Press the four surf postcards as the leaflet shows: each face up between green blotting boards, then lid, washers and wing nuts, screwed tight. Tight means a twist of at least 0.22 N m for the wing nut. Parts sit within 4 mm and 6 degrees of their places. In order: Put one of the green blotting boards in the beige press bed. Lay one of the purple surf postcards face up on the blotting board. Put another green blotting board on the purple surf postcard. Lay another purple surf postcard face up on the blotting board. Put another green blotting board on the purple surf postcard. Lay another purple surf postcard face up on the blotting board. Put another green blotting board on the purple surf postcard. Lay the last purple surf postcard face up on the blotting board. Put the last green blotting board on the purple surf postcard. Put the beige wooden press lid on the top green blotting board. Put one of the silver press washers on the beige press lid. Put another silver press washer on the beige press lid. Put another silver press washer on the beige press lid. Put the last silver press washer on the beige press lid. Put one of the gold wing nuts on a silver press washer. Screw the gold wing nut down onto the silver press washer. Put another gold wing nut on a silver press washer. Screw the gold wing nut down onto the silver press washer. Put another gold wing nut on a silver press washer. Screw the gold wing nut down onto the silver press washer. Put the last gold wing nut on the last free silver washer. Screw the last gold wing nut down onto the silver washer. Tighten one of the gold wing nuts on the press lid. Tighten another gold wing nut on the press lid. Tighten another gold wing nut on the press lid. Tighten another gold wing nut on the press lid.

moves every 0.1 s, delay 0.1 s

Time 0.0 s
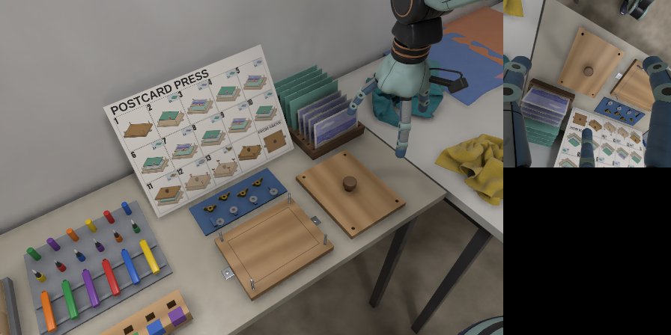C548 R559628393500600501412500453142t500418647i571541647m429541647e580523320

hold
B504502499
B514507497
B528514494
B540521492
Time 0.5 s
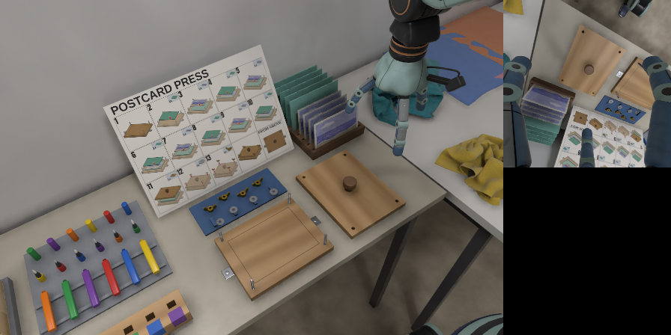C548 R557627395500600501411500454142t500418647i571541647m429541647e578523321

B548525490
B551526490
B549525490
B544523491
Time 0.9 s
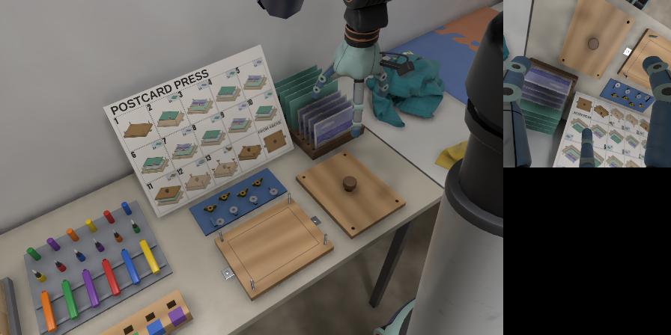C548 R540628410500600501410500456142t500418647i571541647m429541647e561523334

B535518493
B522511495
hold
hold
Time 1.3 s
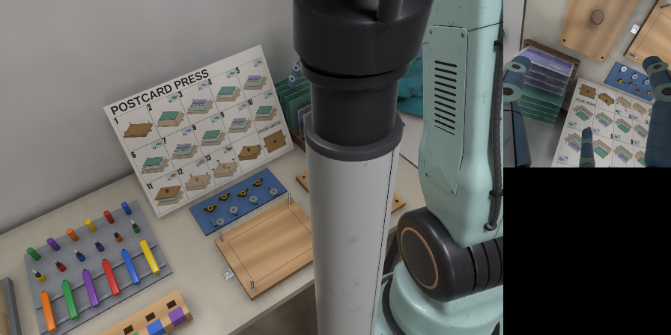C548 R529628420501600500409501458142t500418647i571541647m429541647e547523345

hold
hold
hold
hold
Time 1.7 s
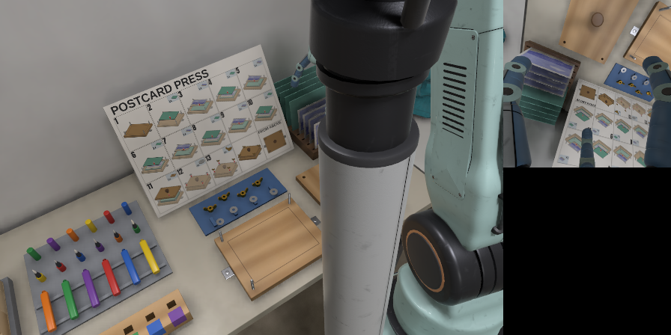C548 R531628419500600501409500458142t500418647i571541647m429541647e548523345

hold
hold
hold
R500499500
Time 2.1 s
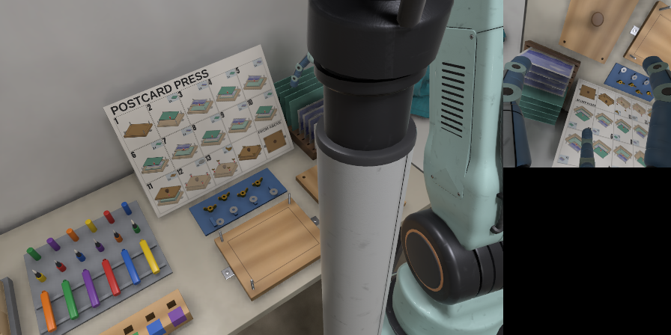C548 R530628419500600501409500458142t500418647i571541647m429541647e548523345

R500493501e500493500
R500484502e500483501
R499476503501500500500e500475501
R499476502e500473501
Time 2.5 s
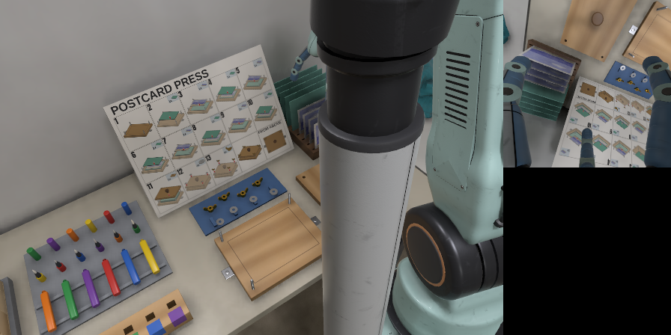C548 R530622420500600501409500458142t500418647i571541647m429541647e548520345

R500477500e500474502
R501484499e500476505
R501494498499500500500e500484505
R500501498
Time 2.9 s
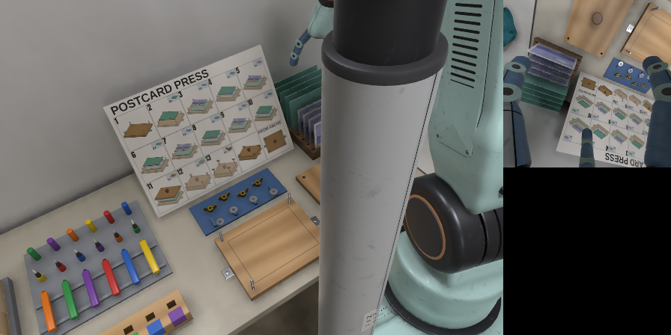C548 R530614420500600502409500458142t500418647i571541647m429541647e548509345

hold
hold
hold
hold
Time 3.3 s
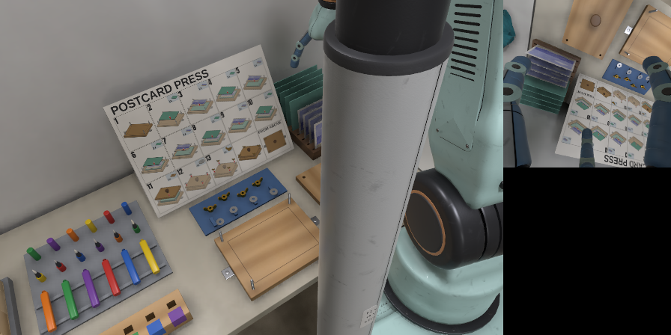C548 R531614419500600501409500458142t500418647i571541647m429541647e548507346

E494509
E481527
E468544
E467545
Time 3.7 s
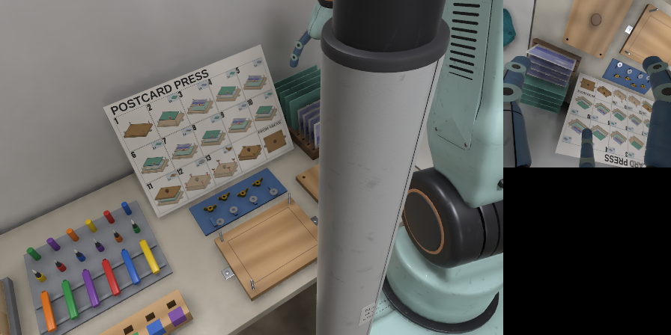C548 R530614419500600501409500458142t500418647i571541647m429541647e548507346

hold
hold
hold
hold
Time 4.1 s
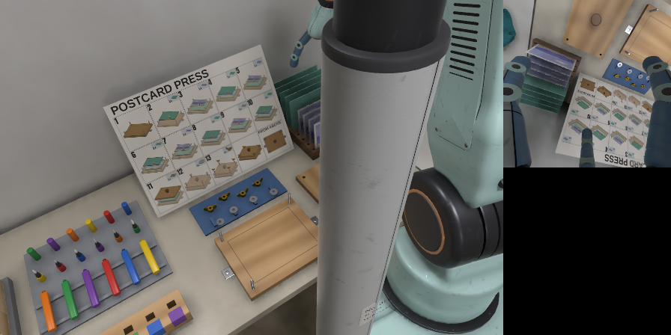C548 R530614419500600501409500458142t500418647i571541647m429541647e548507346

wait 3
R501501501500502500500t500509500i492495500m508495500
R502504503500505500500t500512500i490494500m510494500
R504507506500509500500t500511500i491495500m509495500
R505510507500513500500t500508499i491495499m509495499
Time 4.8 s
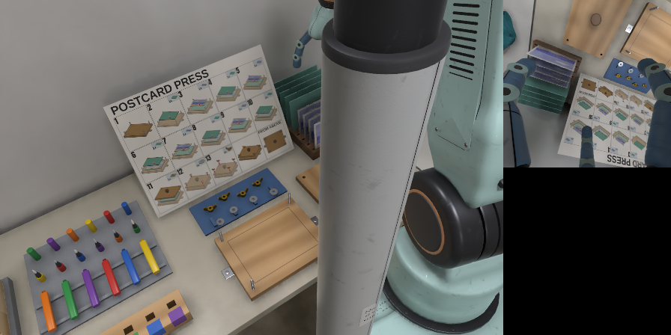C548 R531615420500600501408500461131t500426647i564537647m436537647e548508347

R506512508500516500500t500506500i491495500m509495500
R506514510500518500500t500505500i491495500m509495500
R507514511500518500500t500506500i490494500m510494500
R507514510500518500500t500507500i490494500m510494500
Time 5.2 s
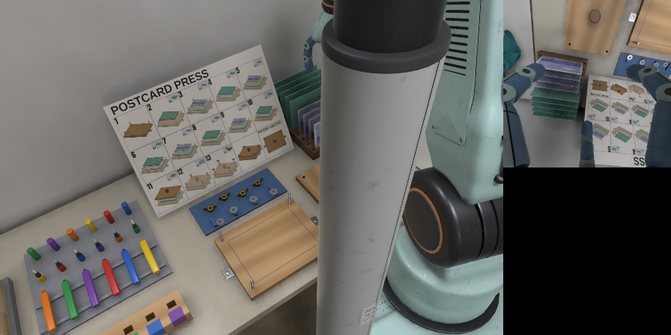C548 R533620424500600501401500483109t500435647i553531647m447531647e547509352

R506513510500518500500t500508500i490494500m510494500
R506514510500519500500t500508500i490494500m510494500
R507514510500518500500t500508500i490494500m510494500
R507514510500518500500t500508500i489494500m511494500
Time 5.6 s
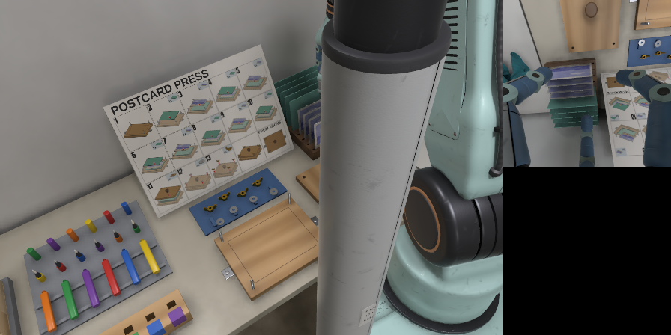C548 R537627429500600500401500515081t500446647i540523647m460523647e547513360

R507514510500518500500t500508500i489494500m511494500
R507514510500519499500t500511500i489494500m511494500
R506513510500518499500t500512500i489494500m511494500
R506514510501518500500t500512500i489494500m511494500
